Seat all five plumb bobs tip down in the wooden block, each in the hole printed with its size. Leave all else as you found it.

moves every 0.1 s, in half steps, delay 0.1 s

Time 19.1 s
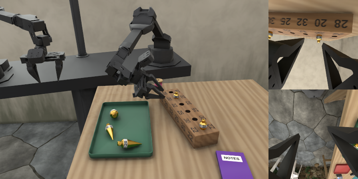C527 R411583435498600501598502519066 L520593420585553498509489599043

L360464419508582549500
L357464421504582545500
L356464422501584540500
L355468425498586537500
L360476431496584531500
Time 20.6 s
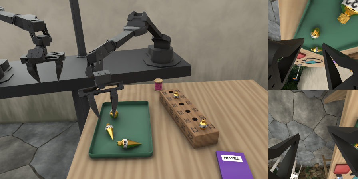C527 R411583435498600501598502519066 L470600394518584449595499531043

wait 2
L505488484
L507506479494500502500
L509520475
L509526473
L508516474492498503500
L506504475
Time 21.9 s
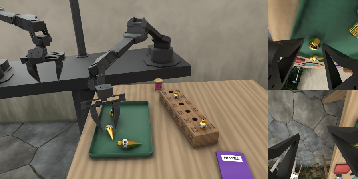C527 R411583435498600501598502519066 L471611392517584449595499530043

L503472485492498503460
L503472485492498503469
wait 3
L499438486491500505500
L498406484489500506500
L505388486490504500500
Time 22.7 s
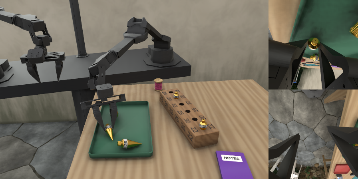C527 R411583435498600501598502519066 L471611392517584449595499530024

L517378486492510493500
L537376486497524477500
L560388486505538464500
L581396487512548450500
L598400489519554442500
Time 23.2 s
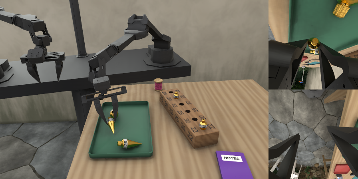C527 R411583435498600501598502519066 L475603393522585451597485518024

L610404495525554440500
L617406500530554441500
L621404502534554443500
L622402504537552443500
L627402507541550445500
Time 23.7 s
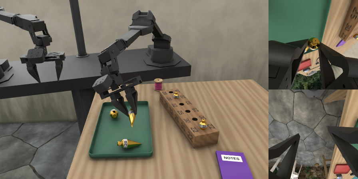C527 R411583435498600501598502519066 L494597394538583459580448471024

L628404512545548447500
L628408514549548452500
L625410517553548454500
L620410518555546457500
L613410521556546459500
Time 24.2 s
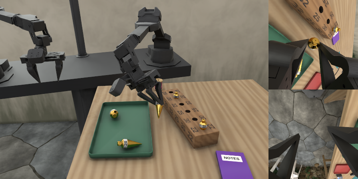C527 R411583435498600501598502519066 L517590397556578473539446425024

L602418520559544465500
L589424517557542469500
L575438515552534475500
L563454512542528480500
L543478507527516486500
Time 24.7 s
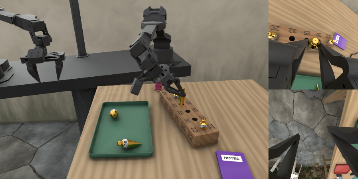C527 R411583435498600501598502519066 L536584402569572488500483401024

L528498503514508492500
L516502501
L510494500500502497500
hold
L508482497
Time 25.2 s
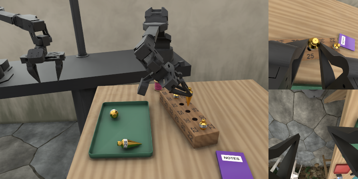C527 R411583435498600501598502519066 L541585403572569493492498400024

hold
hold
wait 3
L508490497
L509504495499500498500
L509524495
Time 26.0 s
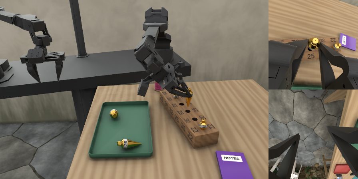C527 R411583435498600501598502519066 L541586403572569493491498400024

L510538497
L510540497
L510534497
L510522497
L509510495496500498500
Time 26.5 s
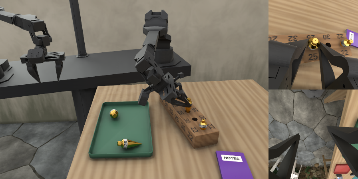C527 R411583435498600501598502519066 L541596403572569493491500400024

hold
hold
hold
L509488498496498498519
hold
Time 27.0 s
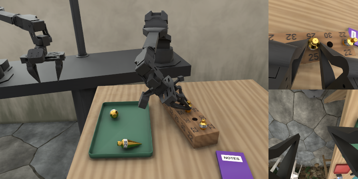C527 R411583435498600501598502519066 L541598403572569493490500400025

hold
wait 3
L495454494493500501500
L484428492490500503500
L470408491487502503500
L452398484479504506483
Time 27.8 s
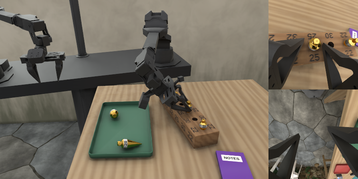C527 R411583435498600501598502519066 L541598404572569494491500400043

L428404470463508511500
L408422453445510517500
L385444437428512528500
L365462430421514539500
L346476430423514547500
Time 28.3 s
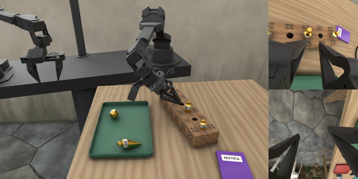C527 R411583435498600501598502519066 L529590399567571478490479403026

L336482433425514553500
L328490439433512560500
L329494446438512564500
L338496451444510569500
L352502456453508570500
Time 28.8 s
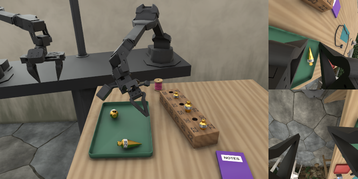C527 R411583435498600501598502519066 L500595387539571442500437423026

L377502459461506564500
L405498463471504553500
L445494465479502534500
L476488466
L493482472
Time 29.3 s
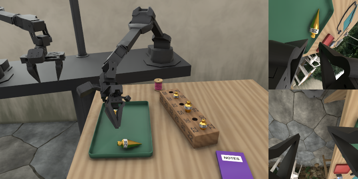C527 R411583435498600501598502519066 L478600381510566425526426438026

hold
hold
L505468484
hold
hold
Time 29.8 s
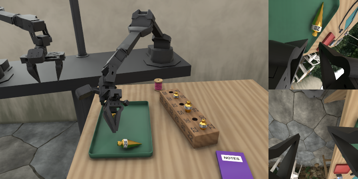C527 R411583435498600501598502519066 L477601379508565424528426439026

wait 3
L506472482
L509478475492498503500
L513490465
L518498455
L519502452494498502500
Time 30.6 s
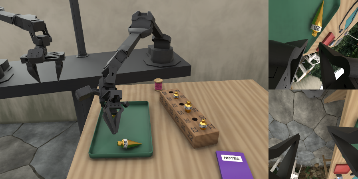C527 R411583435498600501598502519066 L477602378507564424529426440026

L520498457
L515490463
L511482471
L506476478
hold
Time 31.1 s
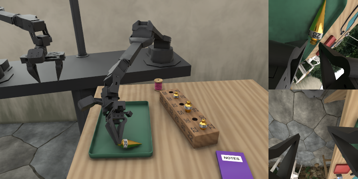C527 R411583435498600501598502519066 L479608372508565424529426440026

hold
hold
L505466486494498502474
hold
hold
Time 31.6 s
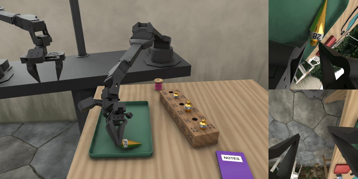C527 R411583435498600501598502519066 L479609371508565424529426440017

hold
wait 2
L500438490491500502500
L498412494490500503500
L498390504491494505500
L503370513490484510500
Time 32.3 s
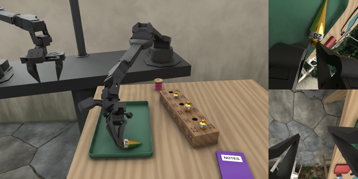C527 R411583435498600501598502519066 L480609372509565425529426439013

L517364528490464520500
L530374545491444527500
L548390562491426530500
L561400572488414530500
L571404579482410526500
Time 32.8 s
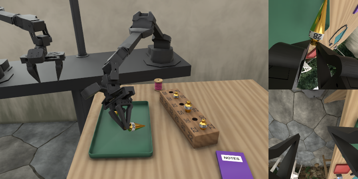C527 R411583435498600501598502519066 L487599381525569432558433453013

L575404586476408521500
L576402591469408516500
L575402593465410510500
L574402595459412506500
L573402597454414500500
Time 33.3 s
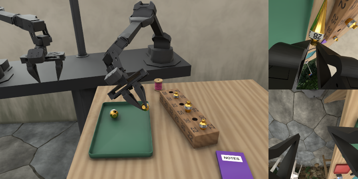C527 R411583435498600501598502519066 L503592399556567451580440509013

L573404597448416495500
L572404596444418490500
L568406594438422485500
L565408594433426479500
L560412590428430473500
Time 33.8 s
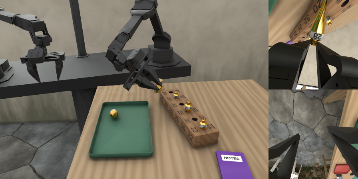C527 R411583435498600501598502519066 L519583418582551473554451569013

L552418586427434468500
L547428580425442462500
L542442574428448457500
L536458563438458457500
L531478552451468460500
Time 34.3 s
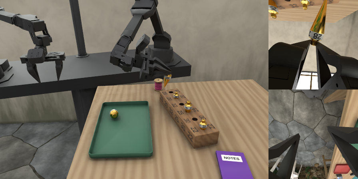C527 R411583435498600501598502519066 L529575434597523495509486599013

L523502533471480472500
L518512516
L511508504
L507500499
hold
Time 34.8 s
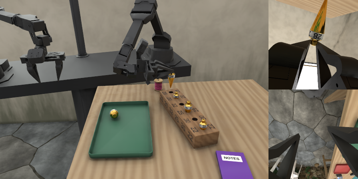C527 R411583435498600501598502519066 L532577439600509503497500600013

hold
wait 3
L505496496
L504508495
L504526495493498498500
L501540494493498501500
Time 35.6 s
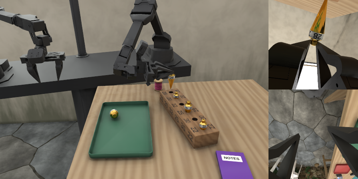C527 R411583435498600501598502519066 L532579440600508503497500600013

L501542494
L501534492
L501522492491500502500
L503510490
L502502493
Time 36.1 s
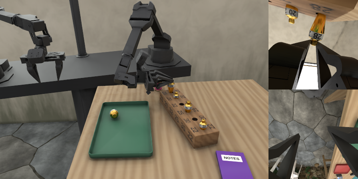C527 R411583435498600501598502519066 L532588439600508504496501600013

hold
hold
L501490494496500501519
hold
hold
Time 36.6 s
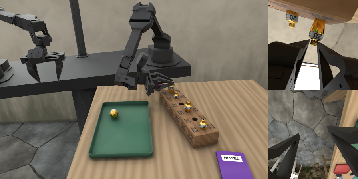C527 R411583435498600501598502519066 L533589439600508503497502600032

hold
L501490494
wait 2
L487472493494500502500
L471454492492500503500
L446438489494504512500
L422430485500508523518
L409438477513516543500
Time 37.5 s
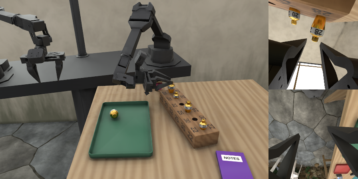C527 R411583435498600501598502519066 L530587439599510503496501600032

L405458470530522561500
L405480460541530572500
L402492452545538577500
L394498446545546577500
L385500440542552576500
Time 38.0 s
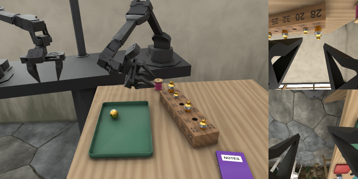C527 R411583435498600501598502519066 L513587433588547497518473594050

L381502435537558573500
L380506434533564571500
L384514433529568566500
L390512434526572563500
L402506437520572558500
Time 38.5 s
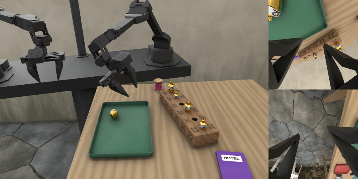C527 R411583435498600501598502519066 L490592423554583487568466565050

L413500441515568555500
L429500448508560547500
L444504457504548538500
L467512470501530524500
L485518484500514513500
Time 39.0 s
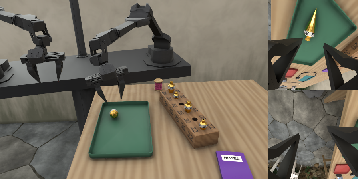C527 R411583435498600501598502519066 L475597415519597483596485525050

L497512490
hold
hold
hold
hold
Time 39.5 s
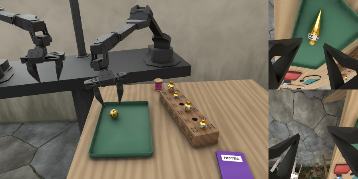C527 R411583435498600501598502519066 L473601414515597483597488521050

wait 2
L505502494
L507518492
L508536491
L511544489
L511536489
L511524489
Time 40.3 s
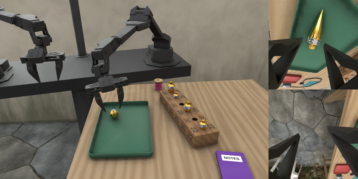C527 R411583435498600501598502519066 L474607414515597483597488520050

hold
L505496491
hold
hold
L505486494497498500460
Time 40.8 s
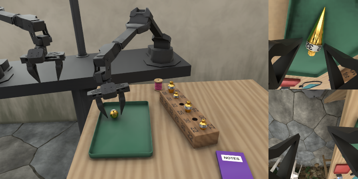C527 R411583435498600501598502519066 L474612414515597484597488520050

L505486494496498501460
L504486492496498501460
L502486493497498502490
L502486493497498502490
L502486493497498502490
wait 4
L499450488492498503500
L496418485489498506500
L506398488488496501500
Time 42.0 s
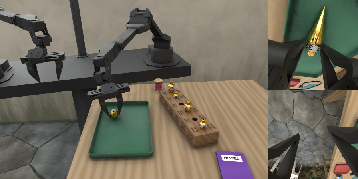C527 R411583435498600501598502519066 L475612414515597483597488520031

L519382488485488497500
L548374483476474486500
L579378484471458472500
L610386488465446459500
L632390494461438450500
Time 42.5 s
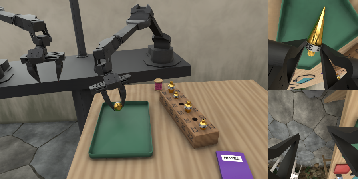C527 R411583435498600501598502519066 L481603414526595482593481532031

L644390497455436446500
L651388499450436445500
L652388500446436443500
L651390502443440440500
L644394502440444435500
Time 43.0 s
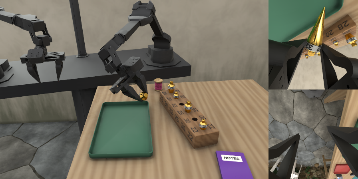C527 R411583435498600501598502519066 L506592415565573481560465572031

L634400502436450434500
L622410501434456432500
L608426502436464431500
L588448500444474437500
L567460498453484446500
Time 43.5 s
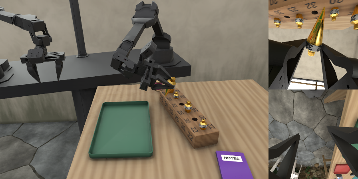C527 R411583435498600501598502519066 L531579416594532488518485597031

L542478498468492462500
L522492496
L509494495
hold
hold
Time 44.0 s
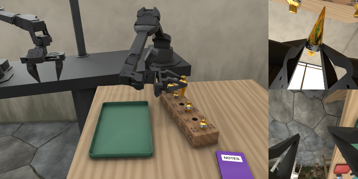C527 R411583435498600501598502519066 L539580416599507491509500600031

hold
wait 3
L502484493492500499500
L500494490489500499500
L499514488
L499528488490502500500
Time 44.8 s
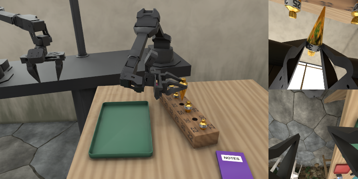C527 R411583435498600501598502519066 L539582415599507491509501600031

L499530488
L500524490
L500512490
L501500492
L501490492
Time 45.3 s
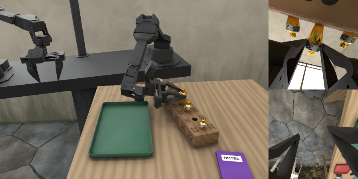C527 R411583435498600501598502519066 L539591415599507490510501599031

hold
hold
hold
L502478493493498501513
hold
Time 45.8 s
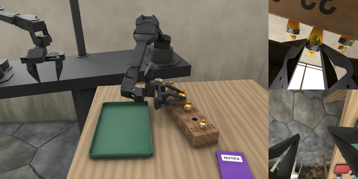C527 R411583435498600501598502519066 L539592415599507490510502599037

L502480493
hold
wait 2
L486460495491500502500
L469438499
L454420506
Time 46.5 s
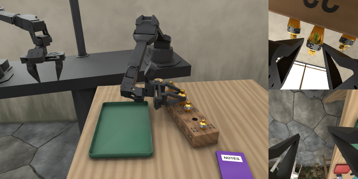C527 R411583435498600501598502519066 L539591415599507490510502600044

L441402515490502503522
L446382535
L462374555
L480376569
L494386571
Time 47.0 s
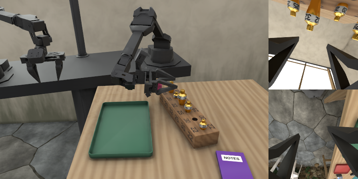C527 R411583435498600501598502519066 L531578421599507490510503599066

L500406561
L501428547494498502500
L501448530
hold
hold
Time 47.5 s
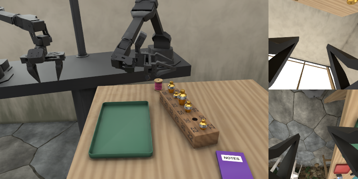C527 R411583435498600501598502519066 L532568430599507491509503600066

hold
hold
L495468504491502502500
hold
hold
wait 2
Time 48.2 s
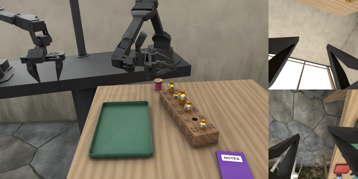C527 R411583435498600501598502519066 L532568431599507491509502600066

hold
hold
hold
hold
hold
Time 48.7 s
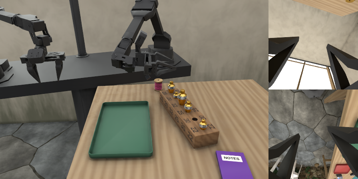C527 R411583435498600501598502519066 L532568431599507491509502600066

hold
hold
hold
hold
hold
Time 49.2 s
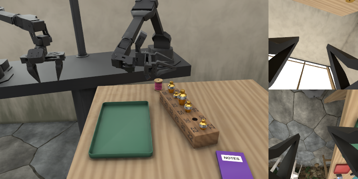C527 R411583435498600501598502519066 L532568431599507491509502600066

done
